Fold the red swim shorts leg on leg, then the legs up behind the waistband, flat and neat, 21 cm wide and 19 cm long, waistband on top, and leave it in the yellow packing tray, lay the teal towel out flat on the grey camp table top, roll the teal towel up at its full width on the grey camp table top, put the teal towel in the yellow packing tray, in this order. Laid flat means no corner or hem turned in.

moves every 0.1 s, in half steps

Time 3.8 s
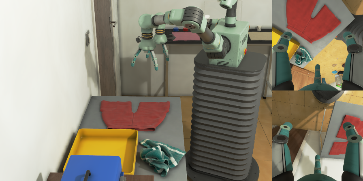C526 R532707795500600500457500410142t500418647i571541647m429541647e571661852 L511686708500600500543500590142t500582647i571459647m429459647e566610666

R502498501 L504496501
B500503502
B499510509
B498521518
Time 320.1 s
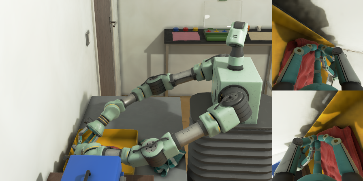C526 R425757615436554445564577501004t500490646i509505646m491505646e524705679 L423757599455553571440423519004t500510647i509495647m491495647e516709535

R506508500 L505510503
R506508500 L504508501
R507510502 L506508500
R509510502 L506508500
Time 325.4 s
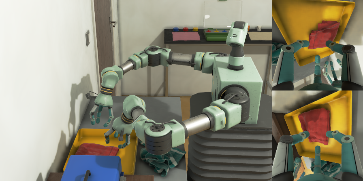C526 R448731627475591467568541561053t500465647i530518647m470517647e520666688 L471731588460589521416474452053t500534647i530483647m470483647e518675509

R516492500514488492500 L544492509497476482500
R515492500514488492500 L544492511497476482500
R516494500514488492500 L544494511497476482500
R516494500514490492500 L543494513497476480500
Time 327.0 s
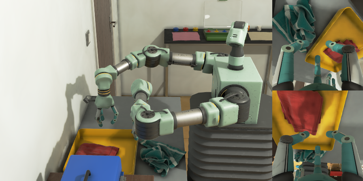C526 R456729627498600497553504585053t500465647i530518647m470517647e517658667 L501729598497600501452499412053t500534647i530483647m470483647e509672528

R506496500507494496500 L521498515500488492500
hold
hold
R504498501
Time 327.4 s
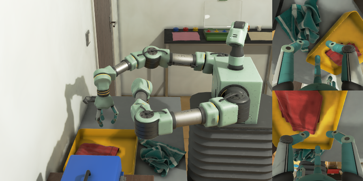C526 R456729627500600500551500586053t500465647i530518647m470517647e516658664 L503729600500600500456501410053t500534647i530483647m470483647e509673530

hold
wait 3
R505500503
R503500503
hold
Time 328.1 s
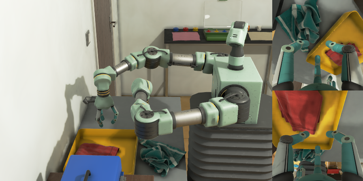C526 R456729627500600500551500586053t500465647i530518647m470517647e516659664 L503729600500600500456501410053t500534647i530483647m470483647e509673530

hold
hold
B498499500
B491497500
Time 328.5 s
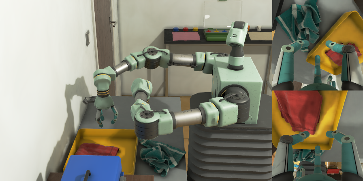C526 R456729627500600500551500586053t500465647i530518647m470517647e517659664 L503729600501600500456501410053t500534647i530483647m470483647e509673530

B479492500
B465487500
B453483500
B445480499
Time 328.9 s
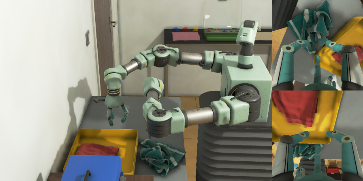C526 R472729631500600500551500586053t500465647i530518647m470517647e530658668 L519729604501600500456501410053t500534647i530483647m470483647e522673534

B441478499
R505500503 B441478499
B446480500
B454483500
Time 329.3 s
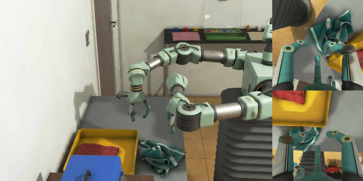C526 R498729639500600500551500586053t500465647i530518647m470517647e555659674 L545729611500600500456500410053t500534647i530483647m470483647e547673540

B464487500
R497502497 B476491500
B489496500
hold
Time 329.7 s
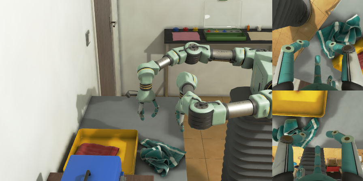C526 R507729641500600500551500586053t500465647i530518647m470517647e566660676 L554729614500600500456500410053t500534647i530483647m470483647e559673544

hold
hold
hold
hold
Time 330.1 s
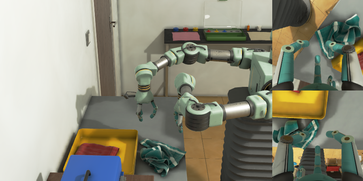C526 R506730640500600500551500586053t500465647i530518647m470517647e566659677 L552729613501600501456501410053t500534647i530483647m470483647e558673543

hold
hold
hold
hold
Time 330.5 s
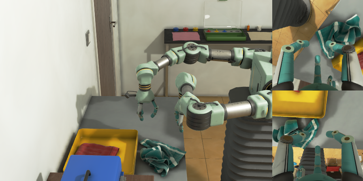C526 R506729640500600500551500586053t500465647i530518647m470517647e566659677 L553729613500600500456501410053t500534647i530483647m470483647e558673543

hold
hold
L502504501t500495500i496502500m504502500
L501516502500502500500
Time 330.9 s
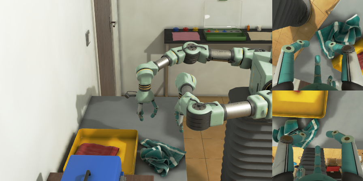C526 R506729640500600500551500586053t500465647i530518647m470517647e566659677 L553729613500600501456501410052t500533647i530483647m471483647e558673543

L499532504500504500500t500499500i499501500m501501500
L499544504500506500500t500494498i493504498m507504498
L500554506501506502500t500499500i498501500m501501500
L500560506500506500500
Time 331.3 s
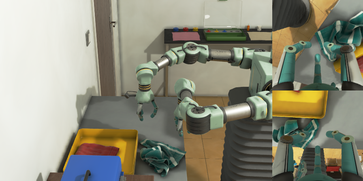C526 R506729640500600500551500586053t500465647i530518647m470517647e566659677 L552738614500600501453501412040t500528646i524486646m476486646e558678544

L500562506498506501500
L497564505498506501500t500501500
L497564505501508502500
L497564505501508502500
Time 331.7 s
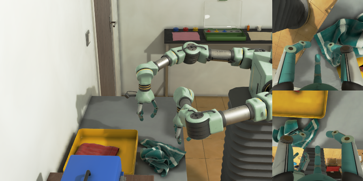C526 R506729640500600500551500586053t500465647i530518647m470517647e566659677 L551750615500600500449500414042t500529647i525485646m474485647e559685545

L497560505501506502500
L499554504500506500500
L499542504
L501530504500504500500
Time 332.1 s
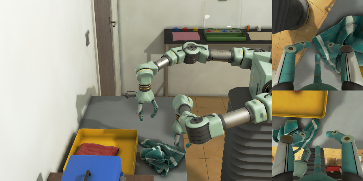C526 R506729640500600500551500586053t500465647i530518647m470517647e566659677 L551759615501600500447500415042t500529647i525485646m474485647e560691546

L501516504
L502506501
hold
hold
L502504501501502502500
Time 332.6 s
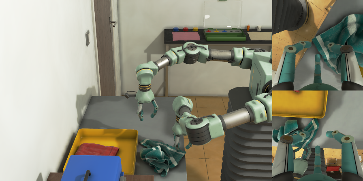C526 R506729640500600500551500586053t500465647i530518647m470517647e566659677 L551761616500600500446500416042t500529647i525485646m474485647e560693547

L501510504501504502500
L501516504500508500500
L499516504500508500500
L501516504500508500500
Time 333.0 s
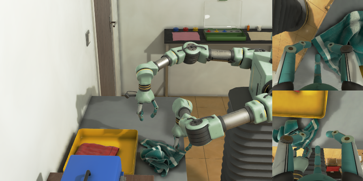C526 R506729640500600500551500586053t500465647i530518647m470517647e566659677 L550764616500600500443500418042t500529647i525485646m474485647e560694547

L501514504498506501500
L501510504
L501504504501502502500
hold
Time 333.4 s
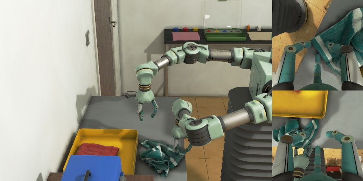C526 R506729640500600500551500586053t500465647i530518647m470517647e566659677 L550766617500600500441500419042t500529647i525485646m474485647e560695548

hold
hold
L502498499
L502500499
L502502499
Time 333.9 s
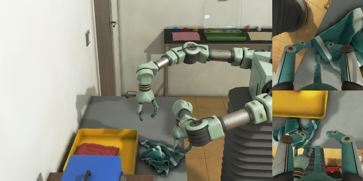C526 R506729640500600500551500586053t500465647i530518647m470517647e566659677 L550766617499600500441500420042t500529647i525485646m474485647e561696548

L502504499
L502504501
L502506501
hold
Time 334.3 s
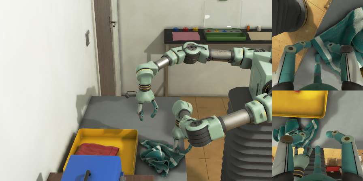C526 R506729640500600500551500586053t500465647i530518647m470517647e566659677 L550767617499600500441500419042t500529646i525485646m474485647e561696548

hold
L502502501t500501501
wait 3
Lt500496500i496502500m504502500
hold
L504502501t500496500i496503500m504502500
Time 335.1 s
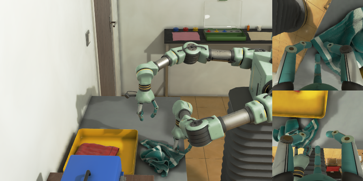C526 R506729640500600500551500586053t500465647i530518647m470517647e566659677 L550767617499600500441499419039t500527646i524486647m476486647e561696548

Lt500496500i496503500m504502500
Li496503500m504502500
L504502501t500497501i496502500m504502500
Lt500497501i496502500m504503500
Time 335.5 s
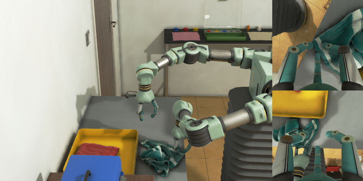C526 R506729640500600500551500586053t500465647i530518647m470517647e566659677 L550767617499600500441499419028t500522646i518490647m481489647e561696548

L504504501t500497501i496502500m504503500
L504504501t500496500i496502500m504503500
Lt500495500i495503500m505502500
Li495503500m505502500
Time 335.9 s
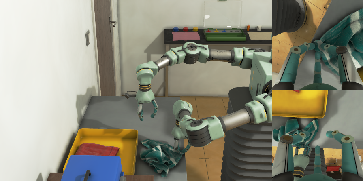C526 R506729640500600500551500586053t500465647i530518647m470517647e566659677 L550767617499600500441499419020t500519646i515491647m484491647e561696548

L504502501t500496501i495503500m505502500
Lt500496501i495503500m505503500
Lt500501500i494504499m505503499
Li493505499m505503500
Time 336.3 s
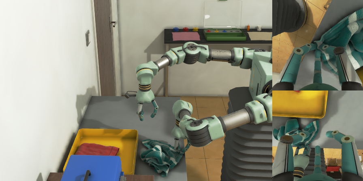C526 R506729640500600500551500586053t500465647i530518647m470517647e566659677 L550767617499600500441499419010t500515647i511493648m490494647e561696548

Li493505498m505503499
Li497502498m506503499
Lm507503499
Lt500495498i490506494m509504495
Lt500484492i476514484m522511484
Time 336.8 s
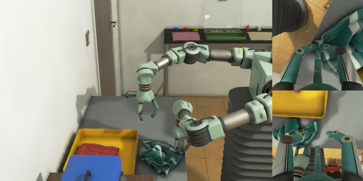C526 R506729640500600500551500586053t500465647i530518647m470517647e566659677 L550767617499600500441500420008t500517646i510495648m492497648e561696548

Lt500475485i465520470m532517470
Lt500473483i463520466m535518467
hold
Lm534517468
hold
hold
hold
hold
L504504501
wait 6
L502502499
hold
hold
L504504501
hold
hold
L504502501
hold
hold
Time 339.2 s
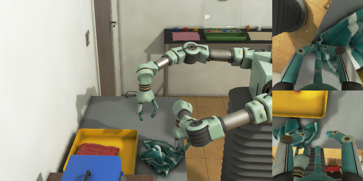C526 R506729640500600500551500586053t500465647i530518647m470517647e566659677 L550767617499600500441500420003t500514645i508497647m493498646e561696548

R504502501t500505500i496497500m504497500 L504500501
R507506502 L504498501
R509516502i496497500 L506494500499498498500
R511520503t500505498i494497498m507496498 L508490500499496498500
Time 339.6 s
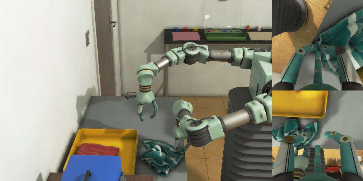C526 R507731640500600500551500586044t500470647i526515646m474515647e566659677 L550766617500600500441500419003t500513644i508497647m493498646e561696548

R513526503t500501500i499500500m501500500 L511486501499494498500
R513528503 L513484503500494500500i465519467
R515528502t500498501i501501501 L515484502500492500500
R516526504 L517484502500492500500m526520472
